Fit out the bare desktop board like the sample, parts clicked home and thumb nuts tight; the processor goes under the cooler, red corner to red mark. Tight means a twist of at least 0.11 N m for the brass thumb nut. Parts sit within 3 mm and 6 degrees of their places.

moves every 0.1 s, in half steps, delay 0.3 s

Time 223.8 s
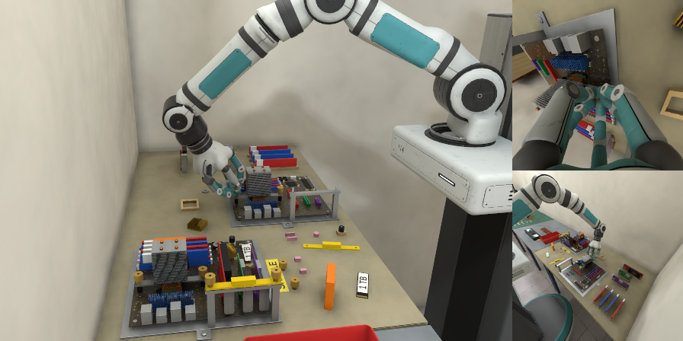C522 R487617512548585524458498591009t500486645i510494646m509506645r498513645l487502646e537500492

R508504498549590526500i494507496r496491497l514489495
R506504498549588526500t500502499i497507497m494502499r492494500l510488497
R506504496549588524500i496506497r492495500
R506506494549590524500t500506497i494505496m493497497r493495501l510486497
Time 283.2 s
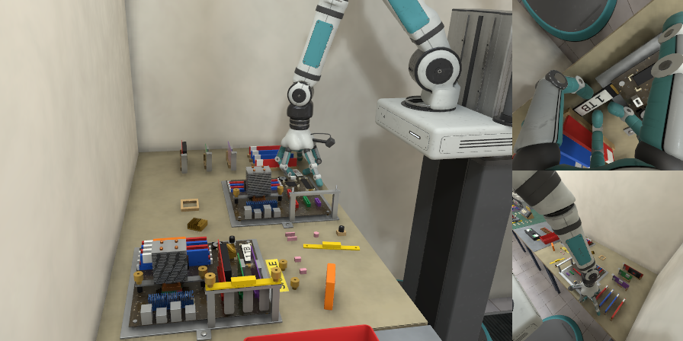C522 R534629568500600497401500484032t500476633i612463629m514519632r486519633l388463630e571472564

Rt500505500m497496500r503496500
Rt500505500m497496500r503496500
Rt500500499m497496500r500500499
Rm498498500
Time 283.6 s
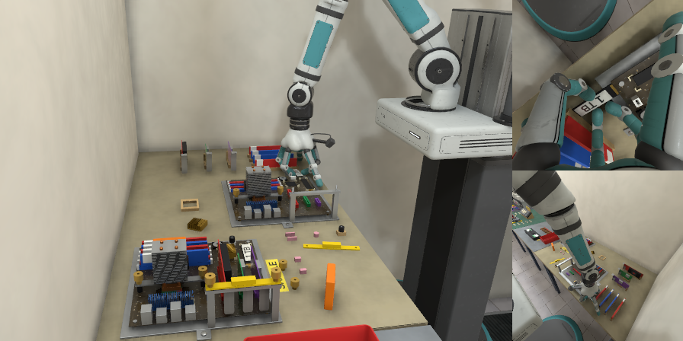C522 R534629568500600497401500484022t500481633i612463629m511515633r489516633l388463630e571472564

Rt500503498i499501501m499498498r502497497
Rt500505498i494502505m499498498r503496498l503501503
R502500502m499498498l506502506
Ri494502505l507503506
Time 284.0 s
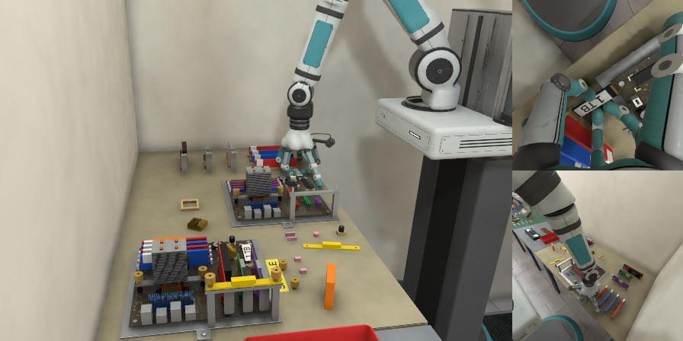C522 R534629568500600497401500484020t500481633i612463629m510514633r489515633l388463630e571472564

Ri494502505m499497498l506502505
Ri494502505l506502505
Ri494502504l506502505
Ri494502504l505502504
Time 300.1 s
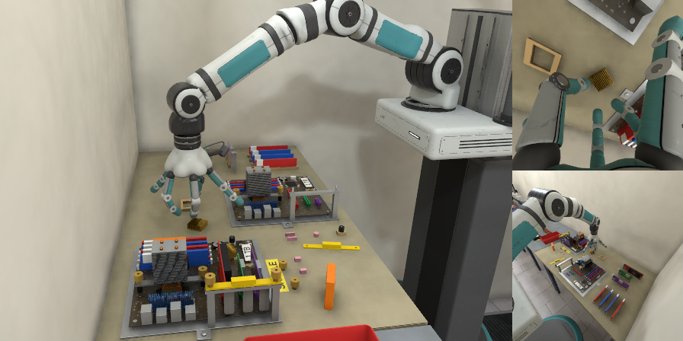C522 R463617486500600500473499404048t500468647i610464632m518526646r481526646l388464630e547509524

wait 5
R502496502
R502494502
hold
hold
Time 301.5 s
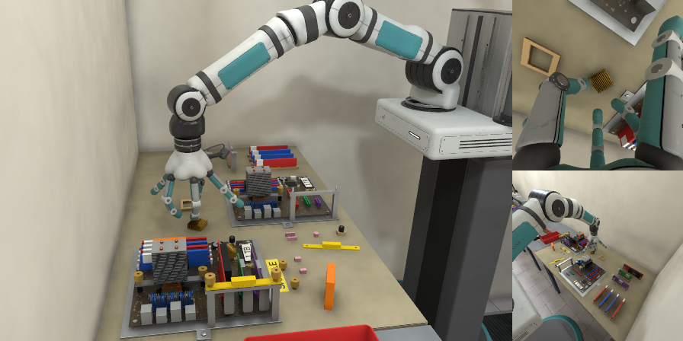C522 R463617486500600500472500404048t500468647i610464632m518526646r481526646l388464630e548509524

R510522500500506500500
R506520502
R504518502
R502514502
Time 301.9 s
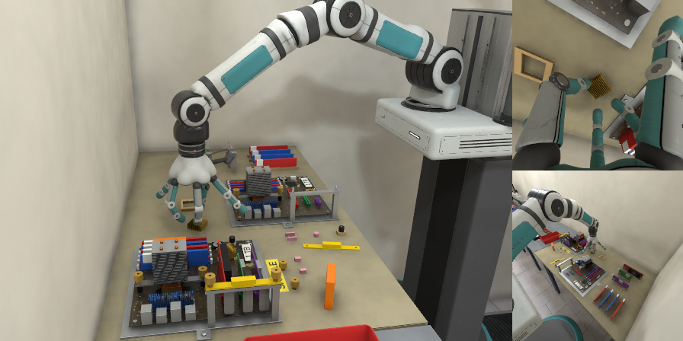C522 R466621485500600500467500406048t500468647i610464632m518526646r481526646l388464630e548510523

hold
Rt500502500i502499498m500499501r500499501
Rt500505500m498497501r502497501
Rt500505500m498496500r503496500
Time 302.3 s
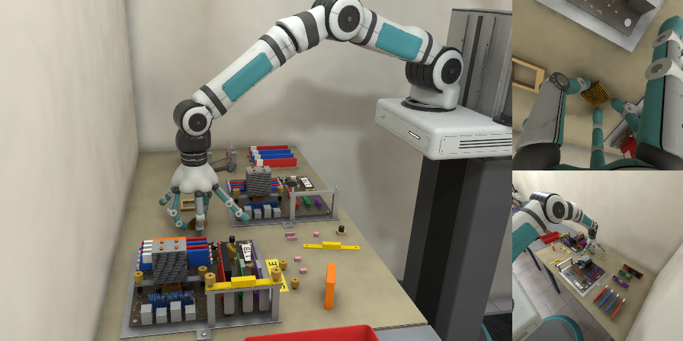C522 R466626485500600500466500406048t500468647i610464632m518526646r481526646l388464630e547512523

Rt500505500m497495500r504495500
Rt500505500i502499498m497495500r504495500
Rt500501500m499499500r501499500
Rt500505498i501500499m498497498r502497498l500500499
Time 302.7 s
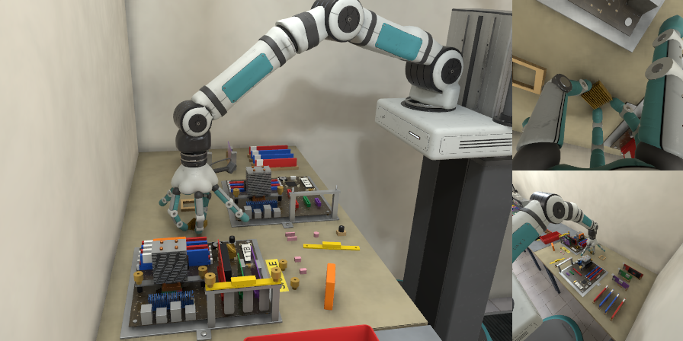C522 R466625485500600500466500406041t500472647i611464631m517523647r483523647l388464630e547512523

Rt500509495i498501502m496494496r504494496l502501502
Rt500511494i494502505m495492495r505492495l505502505
Rt500510495i493502506m495493496l506502505
Ri493502505l506502505
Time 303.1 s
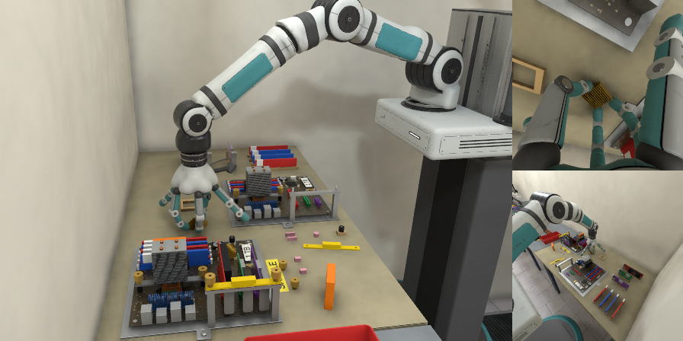C522 R466625485500600500466500406037t500474647i610464632m516522647r485522647l391464632e547512523

Ri494502505m496493497r504493497l505502504
Ri495502504l504501503
Ri495502503l503501502
Ri498501501
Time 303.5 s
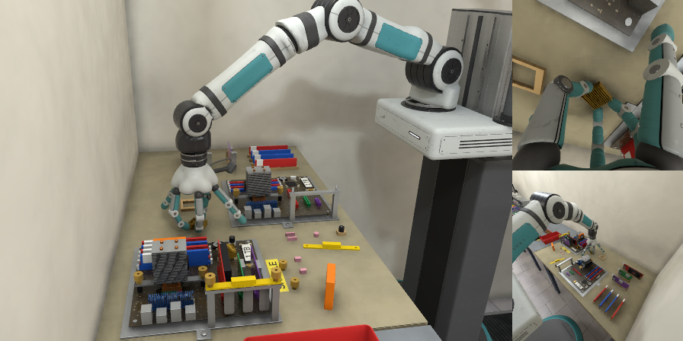C522 R466625485500600500466500406036t500474646i602467638m515521646r485521646l397467638e547512523

R502494502
R502478502500502500500i496501502m497493497r503492497l502501501
R502454504500506500500l503501502
R506422508500512500500
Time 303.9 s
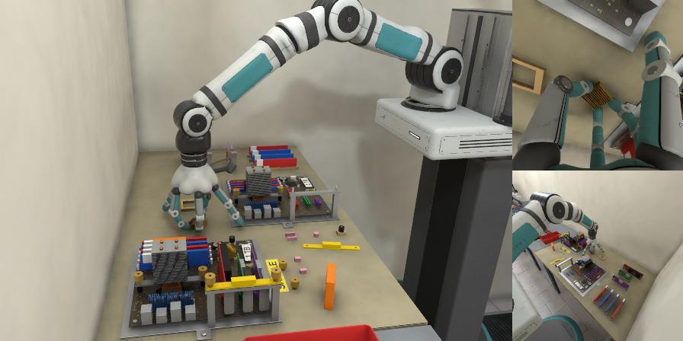C522 R466625485500600500466500406036t500474646i598468641m515522646r485522646l400468640e547512523

R515402515500518500500i496501502l503501502
R527400527500522500500
R539412539500526498500i497501502
R552438552500528498500
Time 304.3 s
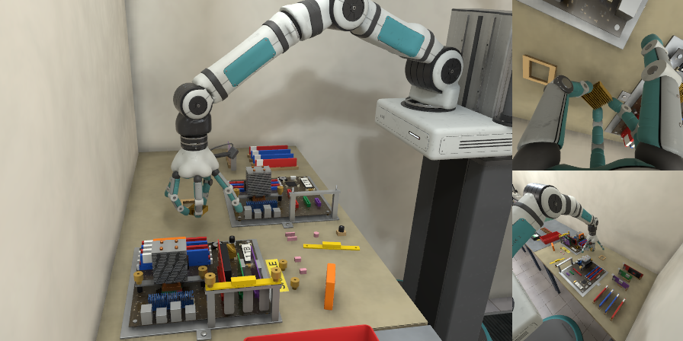C522 R468610487499600500458500409036t500474646i594469643m515522646r485521646l403469642e551502525

R565466566500528500500
R577484577500532500500
R585492585500536498500i501500499m498492497
R587498589500538498500
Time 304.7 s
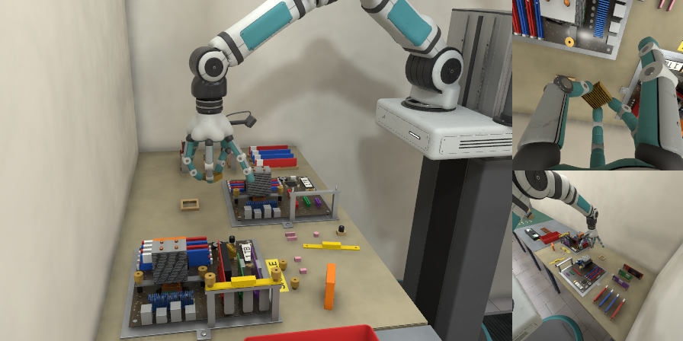C522 R479597498499600500440499420036t500474646i591470645m515522646r485521646l404469643e562484532

R587500587500540498500
R589498587502540498500i498500500
R589498587502538500500
R585502585500536500500
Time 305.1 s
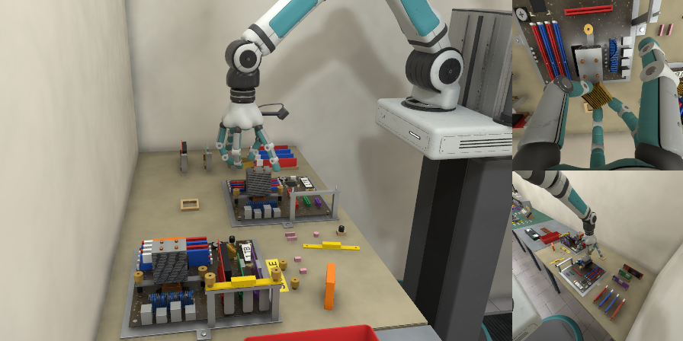C522 R498596516500600499419499441036t500474646i592470644m516521646r485521646l404469643e575471542

R581508583500532498500
R569526569502528498500
R556548554502524498500
R539572539500520500500
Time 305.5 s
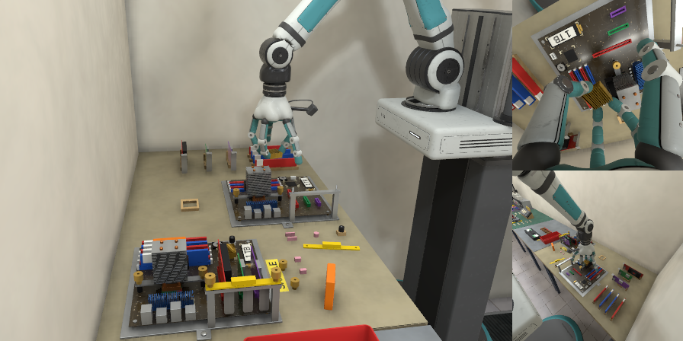C522 R517597535500600499406499465036t500474646i589471645m516521646r485521646l404469643e588463550

R525584525500518500500
R513574514500512500500
R504552504500506500500
R502526502
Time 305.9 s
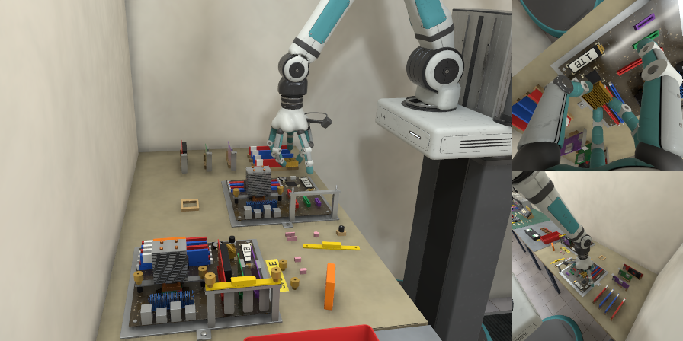C522 R526612544500600500402500482036t500474646i589471645m516521646r485521646l404469643e583465552

hold
Ri500501501r502492497
hold
hold
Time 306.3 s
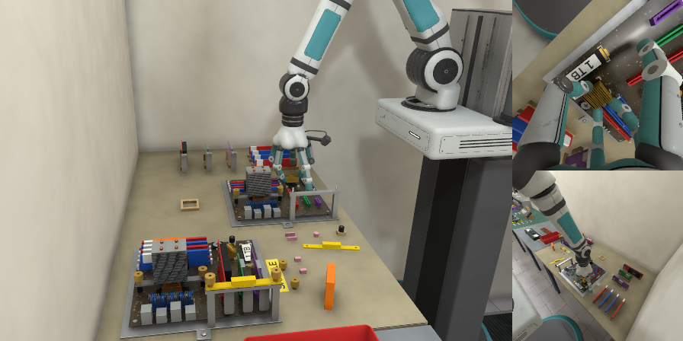C522 R526619544500600500401500484036t500474646i589471645m516521646r485521646l404469643e577468551

R502500502
R502502502
R502504502
R500506502
R500508502500500502500
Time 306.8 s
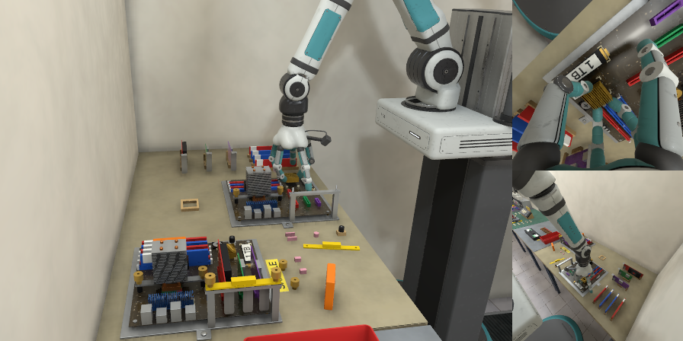C522 R527619544500600500401500484036t500474646i589471645m516521646r485521646l404469643e577469551

R502508502
hold
hold
hold
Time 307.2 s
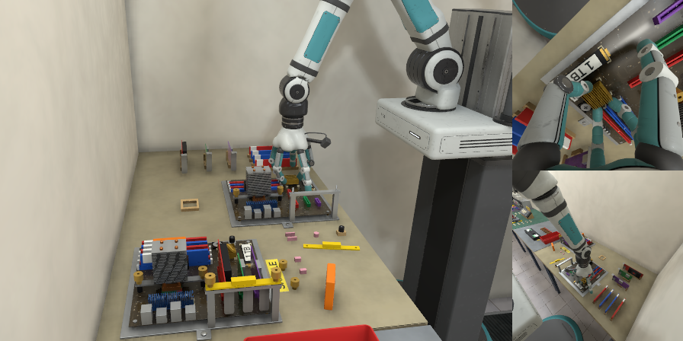C522 R526621544499600500401499484036t500474646i589471645m516521646r485521646l404469643e575470551

Rt500505498m499496499r501496499
Rt500499500m500499500r500499500
Rm500501500r500501500
Rm501501500r499501500
Rt500500499
Rt500499500m501501500r499501500
Rt500498500m502501500r498502500
R500500502m501501500
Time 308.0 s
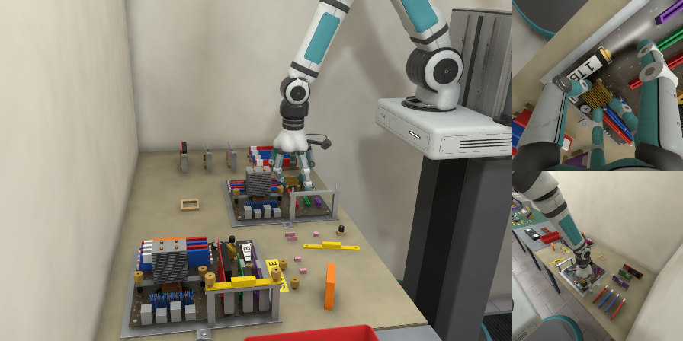C522 R527622544499600500401499484039t500472647i589471645m516522646r484522647l404469643e575470551

Rr498503500
hold
R502494502m500501500r497503501
R502484502r497503501
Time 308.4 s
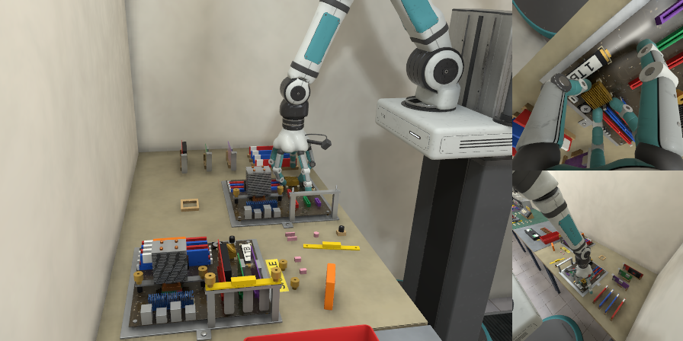C522 R526622544499600500401499484042t500470647i589471645m517523646r484522646l404469643e575470551

R502478502
R502476502i511496494r500501500l492497495
R502482502i516495490r501500500l488496491
Ri516495489m500501500l488496491
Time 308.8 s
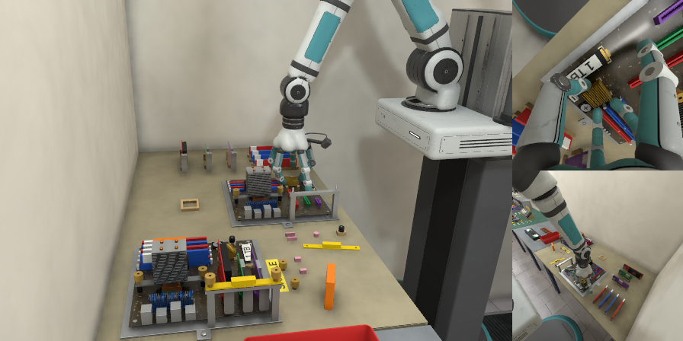C522 R526620544499600500401499484045t500470647i589471645m517524646r481525646l404469643e577468551

Ri511496491l492497493
Rt500502500i510496492m499499500r501499500l493498494
Rt500505500m498496500r503496500
Rt500505500l497499497
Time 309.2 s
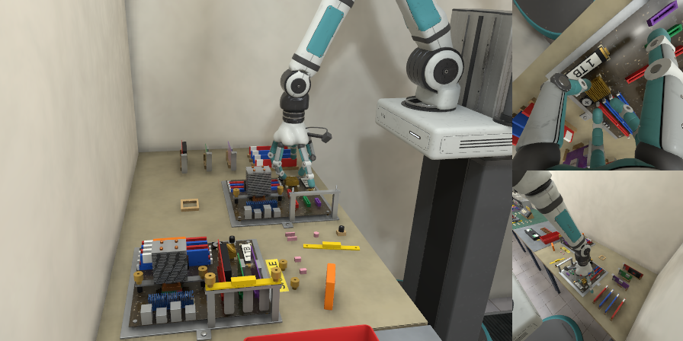C522 R527617544499600500401499484045t500470647i605466636m517524646r482525646l393465634e579467552

Rt500505500m497496500r503496500
Rt500505500m497496500r503496500
Rt500505500m497496500r503496500
Rt500505500m497496500r503496500
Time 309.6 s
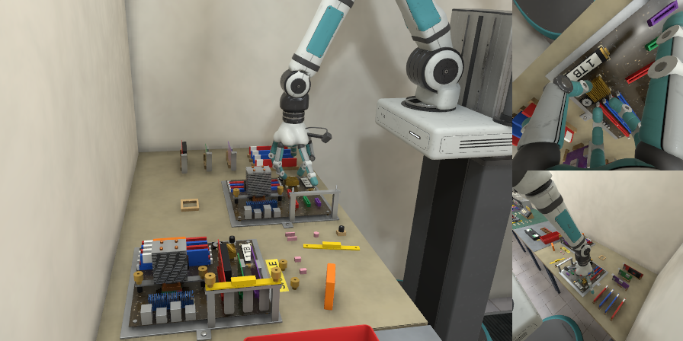C522 R526617544499600500401499484037t500475647i613463629m516521646r484522646l388464630e579467552

Rt500505500m497496500r503496500
Rt500505500m497496500r503496500
Rt500505500m497496500r503496500
Rt500505500m497496500r503496500
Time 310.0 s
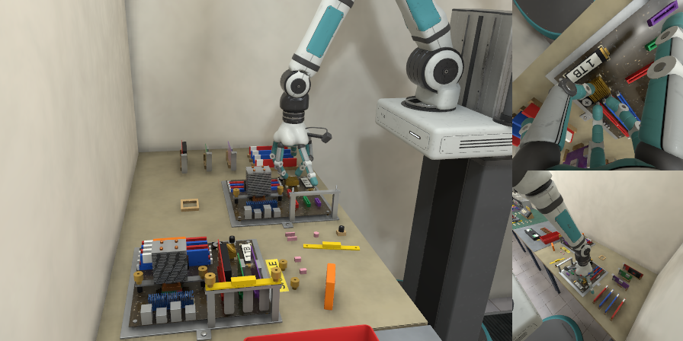C522 R526617544499600500401499484025t500481647i612463630m512517647r487518647l388464629e579467552

Rt500505500m497496500r503496500
Rt500505500m497496500r503496500
Rt500505500m496495500r503495500
Rt500505500m496495500r503495500
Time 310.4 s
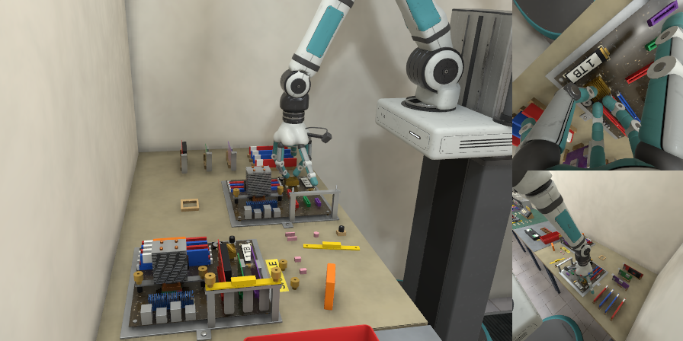C522 R527617544499600500401499484013t500487647i612463630m509512647r491513647l388464629e579467552

Rt500505500m495494501r504495499
Rm495494501r506494501
R502504502t500506497m494494497r506494498
R502510502500500498500t500517489i498501502m487484490r511487489l504501504
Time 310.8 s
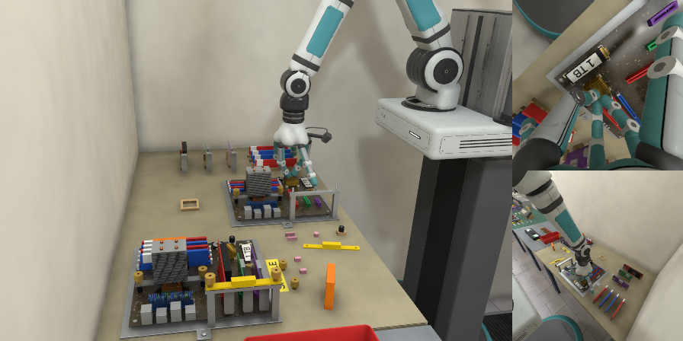C522 R527617544499600500401499484002t500493647i612463630m506507648r493508648l388464629e579467552

R502514500t500519487i494502505m486483488r512486486l506502505
R504514502t500515491i492503507m488486491r511489490l506502505
R506520502t500509494i491503507m492492494r508494494l506502505
R508526502t500503498i492503506m495498498r504499498l506502505
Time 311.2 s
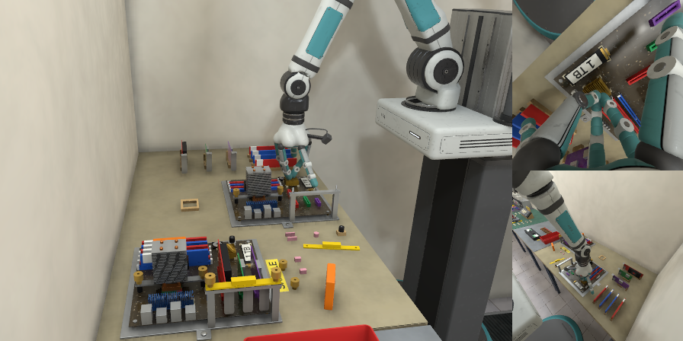C522 R526618544500600500401500484000t500496647i611464631m505504650r494505648l389464631e578468551

Rt500503497i499500500m496499498r504499497l506502505
Ri505498496r505498497l504501503
Rt500504497i507498495l500500499
Ri507498494m497500499r505498498l497499498
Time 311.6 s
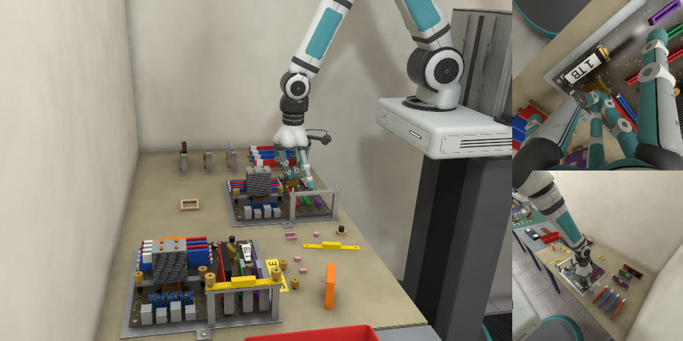C522 R526619544499600499401499484000t500493647i598468641m504503650r492505648l397466637e577468551

Rt500503498i506498495l499500499
Rm497501499
Rl500500499
Rt500503497l501500500
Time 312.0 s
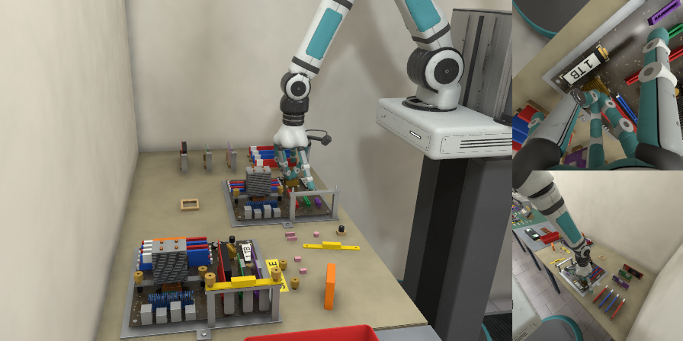C522 R526619544499600499401498484000t500493647i602467638m504503649r492505647l397466637e577468551

Rm497502500r504498498
Rt500502498l500500501
hold
Rm498502500r504499498
Rm498503500l498499498
R508516506t500502498l496499497
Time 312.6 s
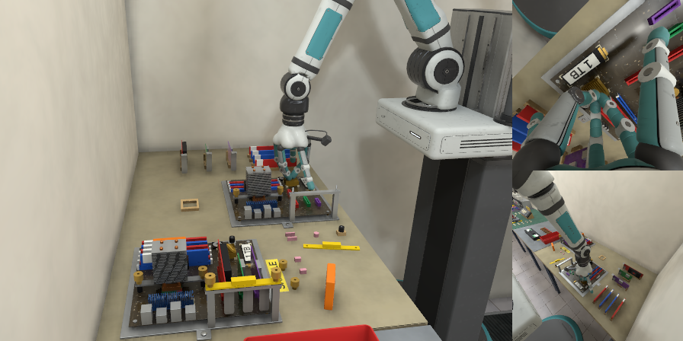C522 R526619544499600499401498484000t500492646i602467639m504503648r492504647l397467638e577468551

R506488502500496498500
R502454496500492500500t500501499i504499497r503498498l499500499
R501426484500482502500t500496500i507498494m499504500r501501499l499500499
R511418470500470500500t500489501i505498496m504510500r497507500l495498496
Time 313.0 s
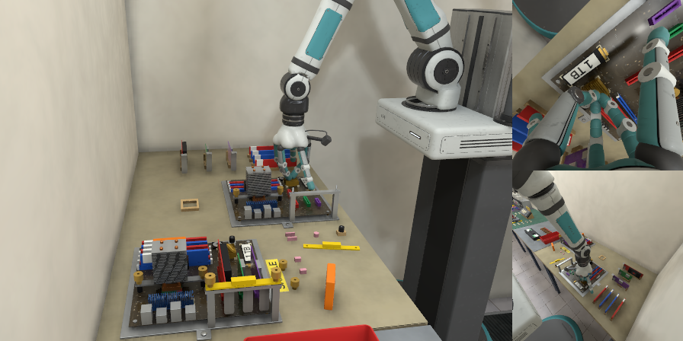C522 R527618544499600499401499483000t500493645i602467639m506505649r493505647l394466635e579468552

R520434445502460500500t500485501i510497491m508516500r494511500l493497493
R527456421502450500500t500489501m507512498l494498495
R534478401500440498500t500495501m504507499
R538492390500432498500t500500501i506498494m501501499r499503501
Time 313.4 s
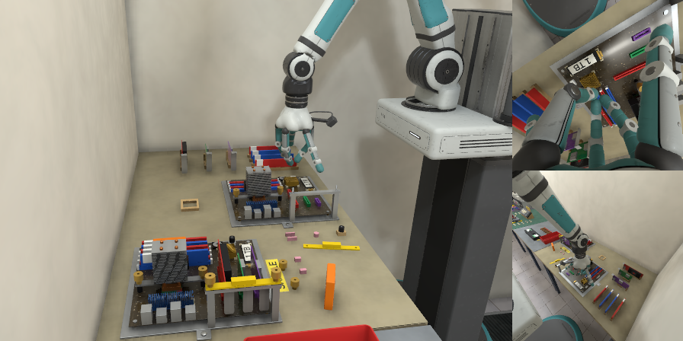C522 R528602536498600500407498463015t500483645i606465635m508514649r490510646l391464632e593461551

R538498384500426500500i504499496m500499500
R540500382500424498500t500502500r501500500
R542500382498424498500m500498500
R540504384498428498500
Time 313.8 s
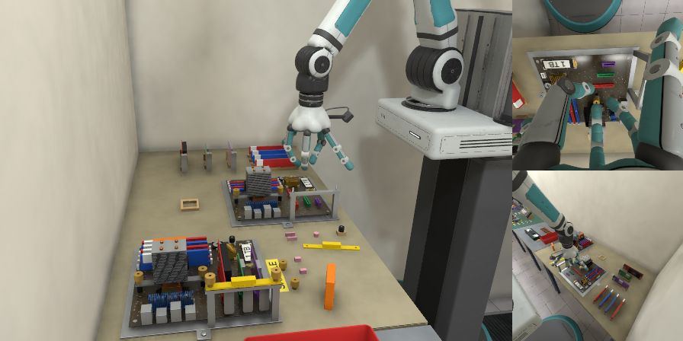C522 R536599512499600501437500422027t500478646i609465632m512519647r487516647l387463629e597461544

R536516397498436498500m499498500r501500500
R531532413498446498500t500501500m499498499
R522554437498456500500
R514572459498466500500
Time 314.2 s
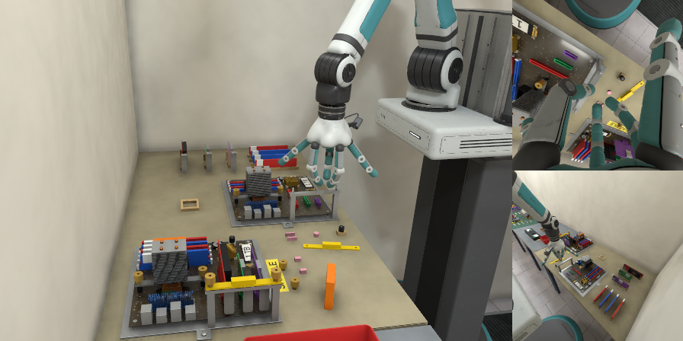C522 R545601487500600501487501401025t500480646i609465633m512518647r488516647l387463629e596463534

R507568480498478500500
R504552496498488500500m500499500
R502526502
hold
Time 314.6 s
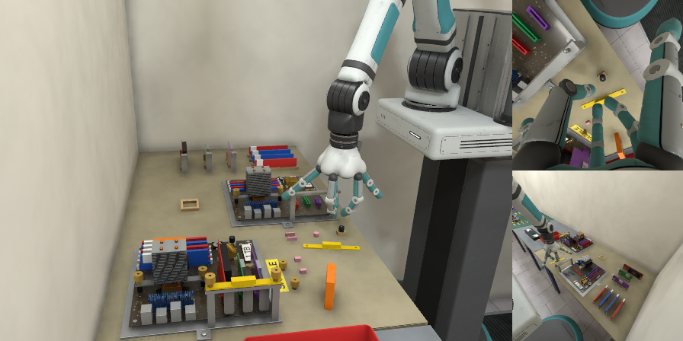C522 R548615477500600501514501401023t500481646i609465633m511516646r488516647l387463629e589470522

R502498502
hold
hold
R506502506
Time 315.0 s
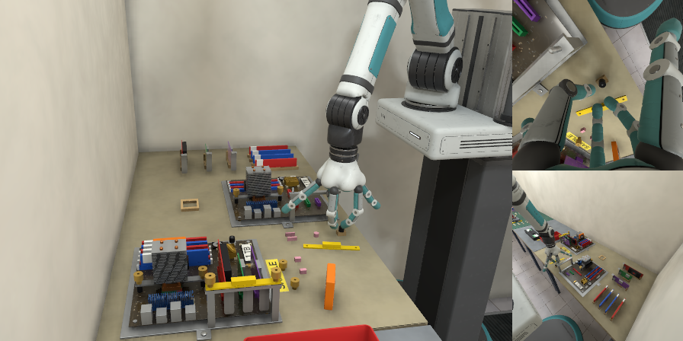C522 R548618477500600500516500401023t500481646i609465633m511515646r488516647l387463629e588472520

R512506510
R514510511
R514514511
R510514508
R506514506
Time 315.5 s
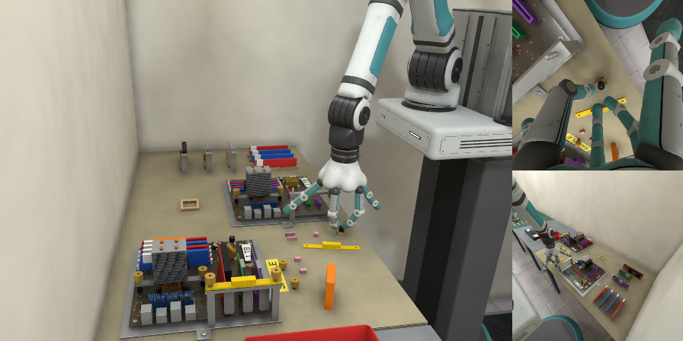C522 R550619478500600500516500401023t500481646i609465633m511515646r488516647l387463629e588472520

R504512506
R502510504
hold
Rt500501500m499499500r501498500
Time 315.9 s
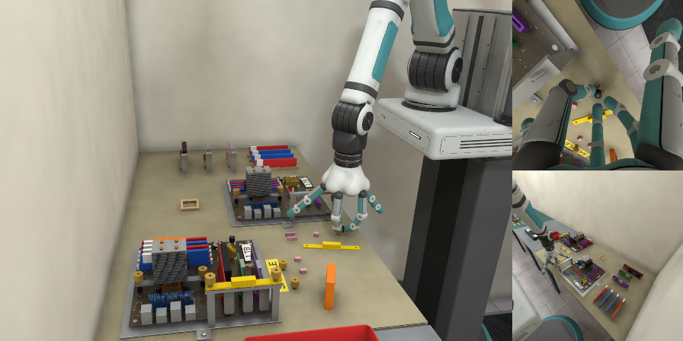C522 R551623479500600500516500401023t500481646i609465633m511515646r488516647l387463629e587473518

R502498502t500504500m497496500r503496500
hold
Rt500504500m497496500r504495499
Rt500504501m497496500r504495500
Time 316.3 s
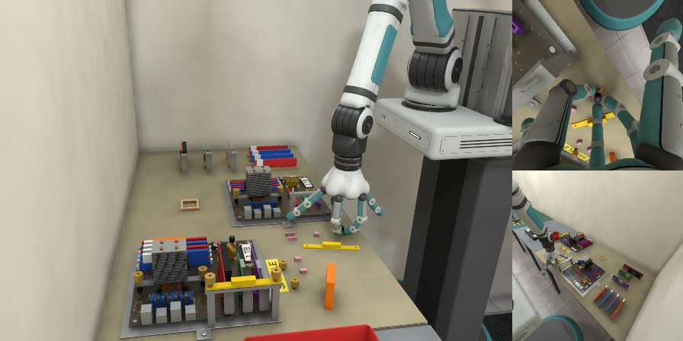C522 R551624479500600500515500401021t500481646i609465633m511515647r489515647l387463629e586474518

Rt500504500m497496500
Rt500501500r501499500
Rt500505497i503499497m497496497r503496497l501500501
Rt500510494i500499500m495493494r506493494l504501503
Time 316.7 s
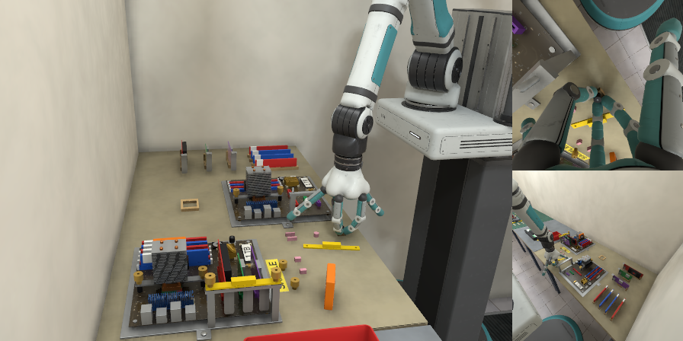C522 R551624479500600500515500401010t500486647i609465633m508511647r492510647l387463629e586474518

Rt500513492i497501502m493490492r508490492l506502506
Ri495501504l506502505
Ri494502504r507490493l506502505
Ri494502505m493490493l506502505
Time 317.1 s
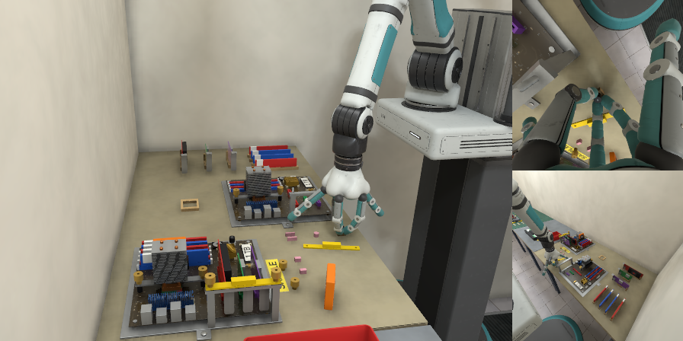C522 R551624479500600500515500401008t500488646i607465634m507510647r493510647l391464632e586474518

Rt500510494i494502504l506502505
Ri494502504l506502504
Ri497501502l503501502
Ri497501502
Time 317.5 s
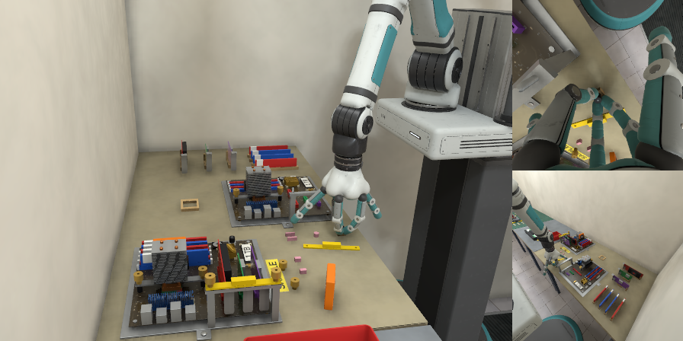C522 R551624479500600500515500401008t500488646i601467639m507510647r493510647l397467638e586474518

R500494502l503501502
R500478502
R500456504
R500428508
R497408514
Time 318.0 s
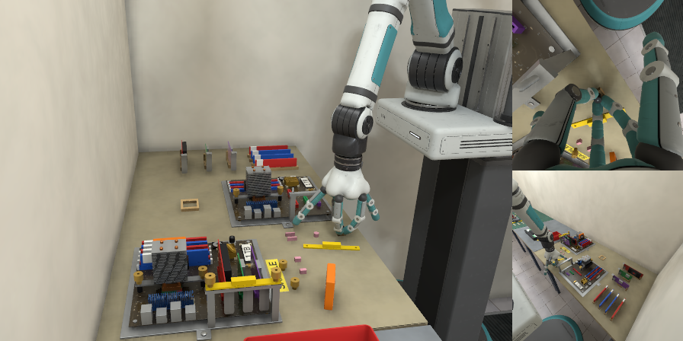C522 R551623479500600500515500401008t500488646i596469642m507510646r493509646l402468641e587473519

R491404530
R488414547
R483438567
R477462583
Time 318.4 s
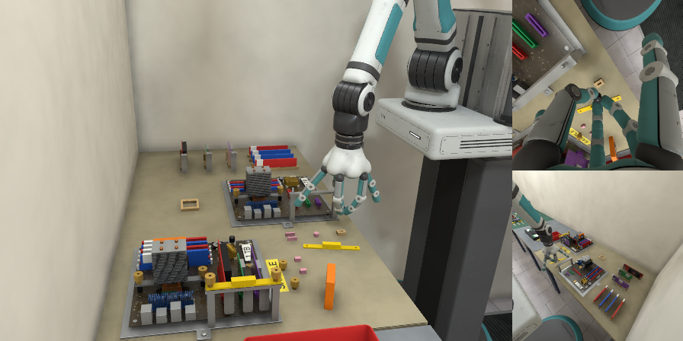C522 R551607481500600500515500401008t500488646i596469643m507510646r493509646l404469642e596464531

R472484599
R468496609
R466500613
R466498615
